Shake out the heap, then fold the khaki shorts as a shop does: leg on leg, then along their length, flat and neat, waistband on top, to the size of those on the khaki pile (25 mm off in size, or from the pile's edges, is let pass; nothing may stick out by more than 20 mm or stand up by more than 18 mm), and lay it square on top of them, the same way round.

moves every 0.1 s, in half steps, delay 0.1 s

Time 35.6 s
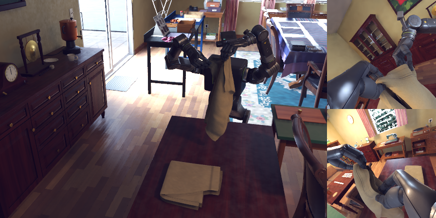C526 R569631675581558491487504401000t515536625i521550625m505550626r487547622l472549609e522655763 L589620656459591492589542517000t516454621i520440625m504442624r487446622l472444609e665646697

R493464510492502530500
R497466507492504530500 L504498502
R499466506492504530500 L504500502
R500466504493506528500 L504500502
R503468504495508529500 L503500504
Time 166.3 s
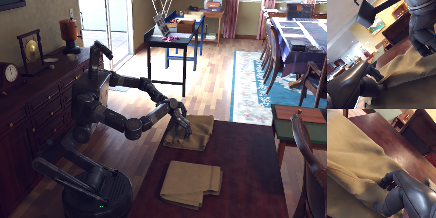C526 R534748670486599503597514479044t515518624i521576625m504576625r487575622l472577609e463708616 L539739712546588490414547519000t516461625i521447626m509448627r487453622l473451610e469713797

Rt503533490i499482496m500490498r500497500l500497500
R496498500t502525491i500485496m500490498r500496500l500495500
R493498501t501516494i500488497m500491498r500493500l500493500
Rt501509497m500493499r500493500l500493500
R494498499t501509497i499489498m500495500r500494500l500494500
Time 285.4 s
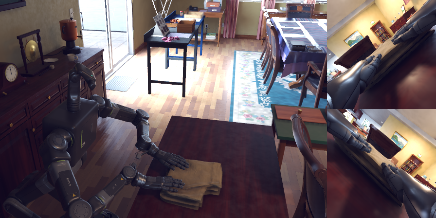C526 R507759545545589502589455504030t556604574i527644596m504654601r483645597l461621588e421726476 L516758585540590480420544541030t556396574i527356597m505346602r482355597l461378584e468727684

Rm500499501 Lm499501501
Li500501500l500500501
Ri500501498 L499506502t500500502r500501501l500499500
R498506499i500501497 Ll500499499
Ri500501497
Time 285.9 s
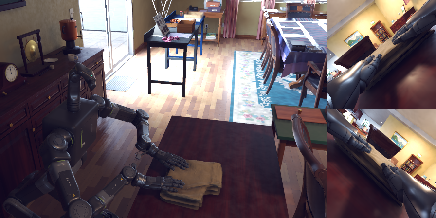C526 R507759545545589502589455503029t555604574i527643598m504654602r482645597l461621588e421726476 L516759585540590480420545541030t556396574i527357596m504347602r482355597l460377585e468727684

Ri500501496r500499501 Lt501501501
Ri500502495 Lt500501501i500500501m500501500
Ri500502494m500499502
Ri500501498 Lt499500501
Ri500499502m500498502l500499501 Li499501502m501501501
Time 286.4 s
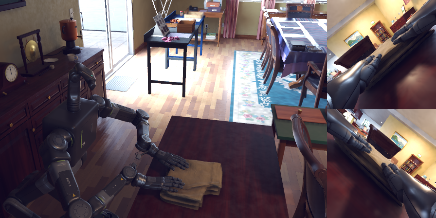C526 R507759545545589502589455503031t555604574i527645592m504654602r482645597l461621588e421726476 L516759585540590480420544541030t556396574i527356596m504347601r482355597l460377585e468727684

Ri500497505l499502497
R497504501i500496506m500499500r500500502 L496504503m501501502
R496504500i500498503m500499501 L494504504t500501501i500501500
Ri500500501 L494504504i500500499m500500501r500501502l500501501
R494504499 L494504504t500501502i500501501
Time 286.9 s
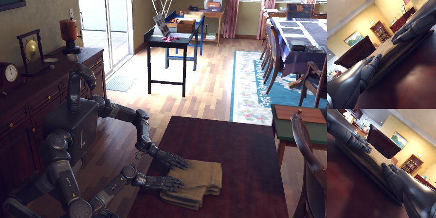C526 R507759545545589502589455503029t555604574i527643597m504653602r482645597l460621588e421726476 L516759585540590480420544541029t556396574i526356597m504347602r482355597l460377585e468727684

L492504503
L492502503t499500501i500502502r500501501
R496504500t501498502 L492504503r500501501
R493502501 L492504503t500500501
L491502505m500501501
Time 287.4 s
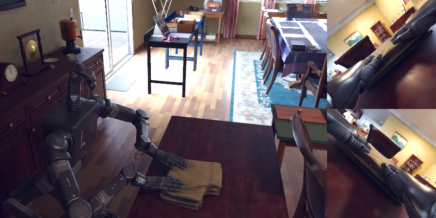C526 R507759545545589502589455504030t555604575i527644596m504653602r482645597l460621588e421726476 L515759585539590480420544541030t556396575i526357597m504346602r482355597l460377585e467728684

Rl500502497 L491502505t501500500
R496504500t500500501 Lm500502502
Rt499500501 Lt500499500
Rt498500500i499499501 Lt499500500
Rt498500500 Lt499500500
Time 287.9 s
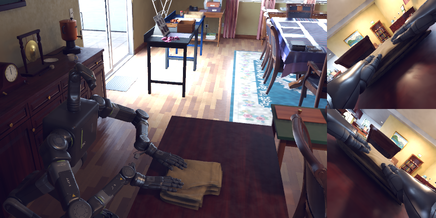C526 R506759546545589502589455504030t555604575i527644596m504653602r482645598l461621588e420726476 L514759586539590480420544541030t556396575i526357597m504347602r482355597l460377585e467728685

Lt496499500i501501502r500502501l500501502
Rt498500501 Lt497499500m500501501
Rt497501501i500499501m501499501
Rt496501501 Lt501500500
Rt498500500 Lt503501500l499501501
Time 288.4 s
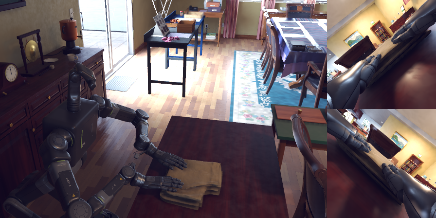C526 R506759546545589502589455504029t553604575i526643597m504653602r482645598l461621588e420726476 L514758586540590480420544541029t553395574i527356597m504347602r482356598l460377585e467728685

Rt499500500 Ll499500500
Rm500499501 Lt502501500r500500501
Rt498501501
Ri501500501 Lr500500501l500501500
R498500499t499500501 L496502500i500502501m500500501
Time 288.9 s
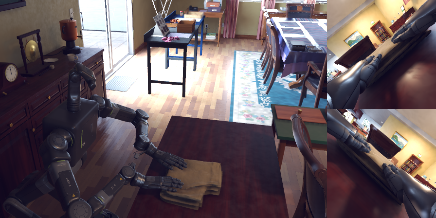C526 R506759546545589502589455504028t551605574i527644596m505653602r482645598l461621588e420726476 L514759586540590480420544541030t556396574i527356597m504347602r482355598l460376584e467728685

R497492501t500499500 L497494501
R496482500499498502500t501499500i501500500 L498484499
R495470502i500501499 L500472500499502502500m500500499r500501500l500500499
R496460500t502500500i500501498r500500499 L497460501t499500500m500498498l500499498
R496452500501500503500t502500500m500501499 L499452502i500499500r500499499
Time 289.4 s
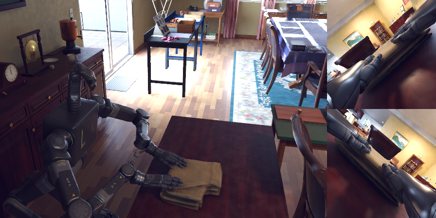C526 R505754546544590502590456505029t553605574i527644596m505652603r482644598l461621588e421724475 L514754586538590480420543541029t556397574i527358598m504348604r482356598l460379588e468726685

R498450499t503499500 L499450502m500498498r500499499
R499448497i500501498 L501450503i500499499m500498497
R499452497e514472494 L503450504e516472499
R500450496501504503500 L503450504500498504500m500500499e520468496
R501452494501506507500 L504450506501494507500m500501501
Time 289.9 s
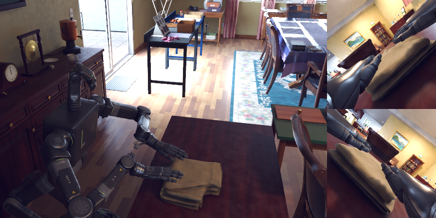C526 R505742545542591502591458504029t556604574i527641600m505653602r482645597l461621588e424718473 L514742586538590480419543541030t555396574i527357597m504345600r482355597l460379588e472720685

R502450492502506510500i500502497 L503452508502492510500
R503450490502506510500l500499501 L505450509502492510500
R502452487504508511500l499502497 L506452512502494510500
R502454487504508511500 L509452513502494510500
R502452487503508508500 L508452515502492510500
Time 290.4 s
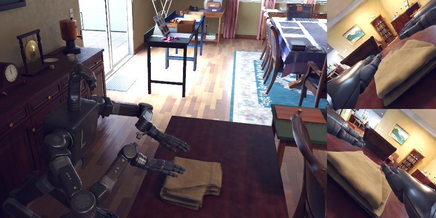C526 R506730542534594502594466497029t556604574i527641600m505653602r482645597l460620589e429711474 L516730589531594483414535536030t555396574i527357597m504346602r482355597l460379588e476713683

R502450486503506508500 L509452513502492510500
R501452485502506510500e513466500 L509452513502494510500e513464495
R501452485504508511500l500502497e513464500 L509452513502494510500
R502452487504508511500 L507452512501492512500
R503452488504506511500 L506454512501492512500
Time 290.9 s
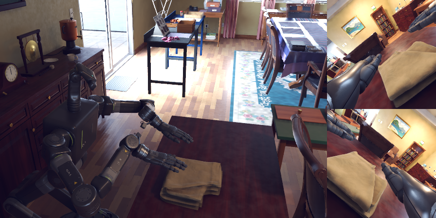C526 R506718539526597503596475490029t556604574i527641600m505653602r482645597l461621588e432703474 L518719593523596486409526531030t555396574i527357597m504346602r482355597l460379588e479704682

R503452488504506511500 L506452510501494512500
R502452486505506509500 L508452511501494512500
R502452487505506509500 L506450510499494511500
R502450487504506511500 L506450510499494511500
R502452487504506511500 L507452508499496511500
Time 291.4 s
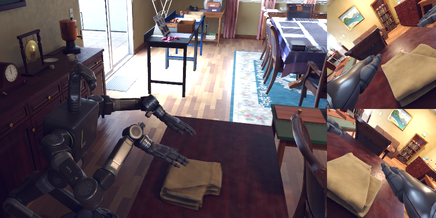C526 R507707535517598505597484484029t556604574i527641600m505653602r482645597l461620588e436696475 L520707595514598487405516526030t555396574i527357597m504346602r482355597l460379588e482697679

R503452488504506511500 L509454509501496512500
R503454488505504509500 L507454508501494512500
R503458490505504509500 L505458507500494509500
R500468491504504506500 L504468506499496506500
R498476495502502505500 L503476504500498504500
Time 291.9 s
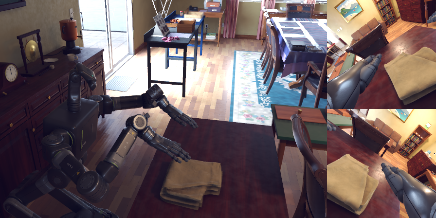C526 R508697533509599509598493480029t556604574i527641600m505653602r482645597l461620588e439690477 L522697597505599488403508522030t555396574i527357597m504346602r482355597l460379587e484691676

L499486502
R498494499
hold
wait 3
L499500502
hold
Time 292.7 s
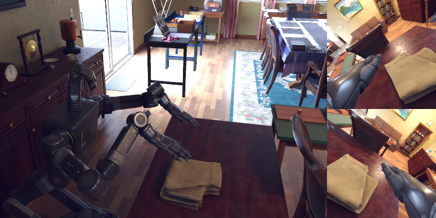C526 R508695532508599509598494480029t556604574i527641600m505653602r482645597l461621588e439689478 L522695597504599488403507522030t555396574i527357597m504346602r482355597l460379587e484690675

hold
hold
R507498495
R516500485
R526502477e498496499
R532502471
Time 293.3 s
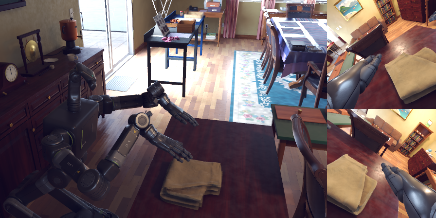C526 R510696530508599509598494480029t556604574i527641600m505653602r482645597l461621588e440689478 L522695597504599488403507522030t555396574i527357597m504346602r482355597l460378587e484690675

R537502465497500501500
R540504464
R542504463
R542504463500498500500l500499500 Ll500498498
R541506462499498502500
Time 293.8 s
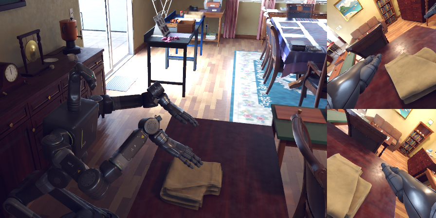C526 R521697521507599508598495480029t556604574i527641600m505653602r482645597l461621588e440688478 L522695597504599488403507522030t555396574i527357597m504346602r482355597l460378587e484690675

R539506461l499502497
R539506461497500501500l499504495 Ll500499498
R539506461
R539506461498498499500 Ll500501500
R539506461497498501500 Ll500501501
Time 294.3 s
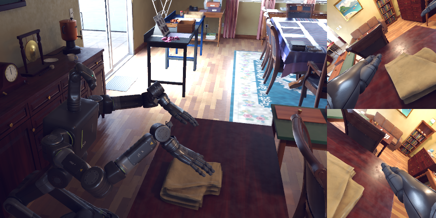C526 R532699510505600507598497481029t556604574i527641600m505653602r482645597l461620589e443688481 L522695597504599488403507522030t555396574i527357597m504346602r482355597l460376584e484690675

R537508460497496501500
R537508460496496500500
R535508459495496502500
R537508460495496502500
R538510458495496502500
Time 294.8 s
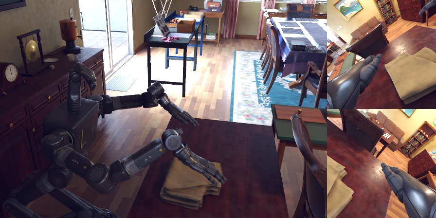C526 R541702501502600504599498485029t556604574i527641600m505653602r482645597l461620589e446687484 L522695597504599488403507522030t555396574i527357597m504346602r482355597l460377585e484690675

R536512457
R533510460497498501500
R529508463497496501500
R523506471496496500500
R517504479496498500500
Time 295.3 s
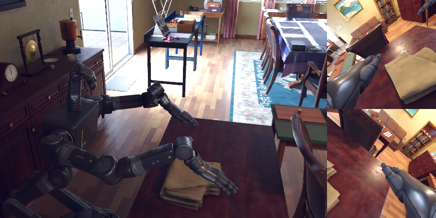C526 R551705490500600501599500488029t556604574i527641600m505653602r482645597l461620588e453682494 L522695597504599488403507522030t555396574i527357597m504346602r482355597l460377585e484690675

R507502490
hold
hold
hold
hold
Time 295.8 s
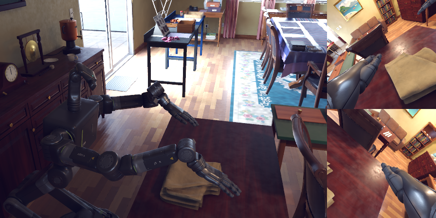C526 R552706488500600500599500489029t556604574i527641600m505653602r482645597l461621588e454681496 L522695597504599488403507522030t555396574i527357597m504346602r482355597l460377585e484690675

hold
R495498502
hold
hold
R497498501
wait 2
R489494508 L496498500
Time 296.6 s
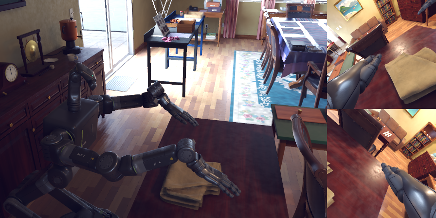C526 R552706488500600500599500489029t556604574i527641600m505653602r482645597l460621588e453681495 L522695597504599488403507522030t555396574i527357597m504346602r482355597l460377585e484690675

R477492516 L493498501
R466492524503502499500e474516461 L490496502
R457490528 L489494504
R450488534503502499500l500499500 L487494505
R449486537503502499500 L487494505501500503500
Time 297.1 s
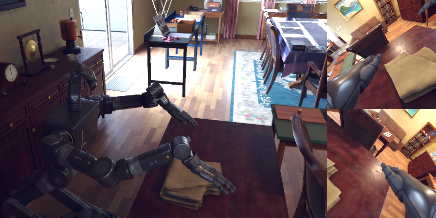C526 R545704493501600501599499488029t556604574i527641600m505653602r482645597l460621588e447685486 L520695598504599488403507522030t555396574i527357597m504346602r482355597l460377585e484690676

R447486541503502499500l500503497 L486496506
R448484539503502499500l499504495 L487494505e497492505
R448486539504502500500 L487496505
R448486539504502500500 L487494505
R448486539503502499500 L486496506
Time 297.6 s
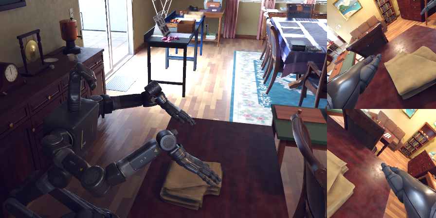C526 R532701503503600503599498485029t556604574i527641600m505653602r482645597l461621588e440688479 L517694599503599488403506522030t555396574i527357597m504346602r482355597l460377585e483689677

R449486537503502499500 L486494506
R449486537 L487494505
R448486539502502501500 L487494505e497486505
R448486539503504499500 L487496505e495482515
R450486540 L486496506501500503500e495482515
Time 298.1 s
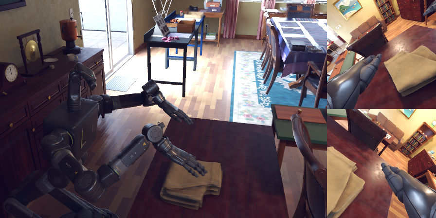C526 R521699512504600505599497484029t556604574i527642600m505653602r482645597l460620588e437689475 L515694600503599489403505522030t555396574i527357597m504346602r482355597l460377585e483688678

R448486539504502500500 L486496506
R449484537 L487494505
R449486537503502499500e494490495 L485494504
R448486539502502501500 L487494505
R448486539502502501500 L487494505e497492507
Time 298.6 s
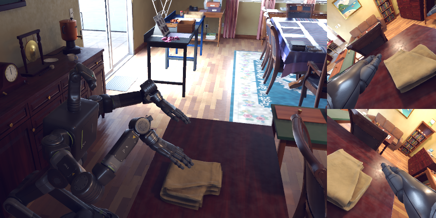C526 R507695522505600507598496481029t556604574i527642599m505653602r482645597l460620588e434688473 L511693601502599489402504522030t555396574i527357597m504346602r482355597l460377585e482685680

R450486538503502499500 L487494505e495488511
R451486537503502499500i500502497 L487496505e494486513
R455488534503502499500e498484499 L489498504e496486509
R465488527e495478497 L489496504e497488505
R473492520e495478497
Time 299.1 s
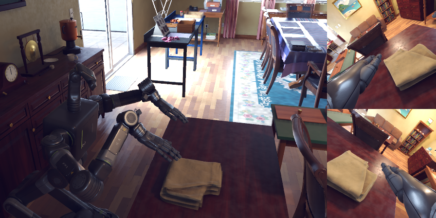C526 R495693531506599509598496479029t556604574i527641600m505653602r482645597l460621588e434685473 L509692602502599489402504522030t555396574i527357597m504346602r482355597l460377585e481682683

R484494510e496488498 L495496502
L497498501
hold
hold
R497498501
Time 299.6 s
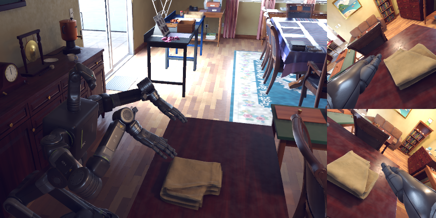C526 R493692533506599509598496479029t556604574i526641600m505653602r482645597l460621588e433683472 L508692602502599489402504522030t555396574i527357597m504346602r482355597l460377585e480682683

Lt503501501i499501502m500501501
Lt519518512i498509511m500507507r500502502
Lt521547530i496521519m500519515r502511511l502503504
Lt499575544i496530522m500533519r503518515l505506507
Lt456589539i496527516m500532515r504524517l509513513
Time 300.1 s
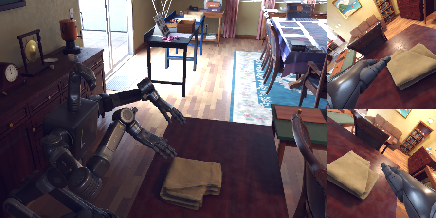C526 R493692533506599509598496479029t556604574i526641600m505653602r482645597l460621588e433683472 L508692602502599489402504522052t576440603i523379617m504367617r484366608l462380589e480682683

Lt446570521m500527508r503524513l509513512
Lt457537505r502519509
Rl500499500 Lt480519497i500501500r501511504
Lt490508498l501503502
Rt503498501i500501499m500500501
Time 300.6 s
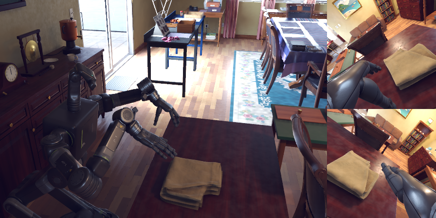C526 R493692533506599509598496479029t556604574i526641600m505653602r482645597l461619590e433683472 L508692602502599489402504522096t518511624i521398625m504393625r487393621l472397603e480682683

Rt519481511i498493507m500494506r500498503l501500500
Rt521453530i497484515m499482515r502491509l502500500 Ll500498499
Rt499425543i496474519m499468519r504478518l505496505
Rt456411539i496474516m500461516r504469519l508491508
Rt445430520r503479512l508489509
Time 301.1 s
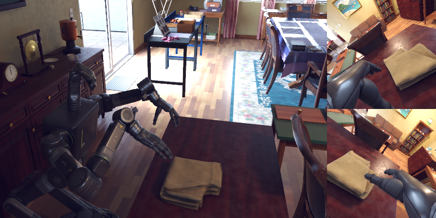C526 R493692533506599509598496479074t561530620i522616620m504621623r486623615l467613596e433683472 L508692602502599489402504522096t515512623i521399626m504393625r487393621l472396602e480682683

Rt460461505i499490505r502484507
Rt481482497
hold
Rt493496499
hold
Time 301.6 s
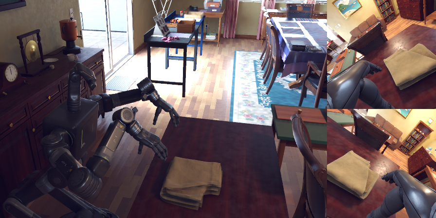C526 R493692533506599509598496479096t518488623i521604625m504607625r488607622l472601604e433683472 L508692602502599489402504522096t515512623i521399626m504393625r487393621l472396602e480682683

hold
hold
hold
hold
hold
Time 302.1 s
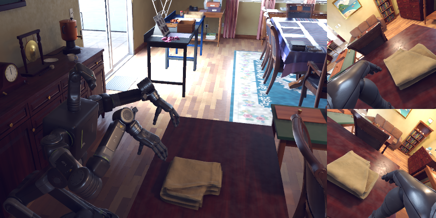C526 R493692533506599509598496479096t515488623i521604625m504607625r488607622l472601604e433683472 L508692602502599489402504522096t515512623i521399626m504393625r487393621l472396602e480682683

hold
hold
hold
hold
hold
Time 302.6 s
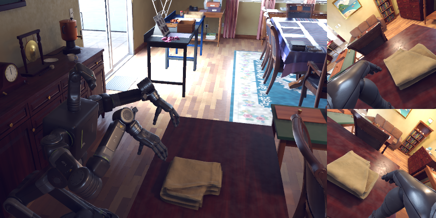C526 R493692533506599509598496479096t515488623i521604625m504607625r488607622l472601604e433683472 L508692602502599489402504522096t515512623i521399626m504393625r487393621l472396602e480682683

done
